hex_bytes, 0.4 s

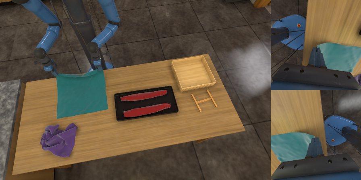R -648 1028 651, 3 99 -11, -17 11 98, 2. L -301 1032 699, 2 99 -11, 17 -11 -98, 2. Base. Camera 1121, -2 90 44, 100 2 0

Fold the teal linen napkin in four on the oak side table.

80E7017B783E80B7FEF947FF8E67C07C37F4802F7D800800800
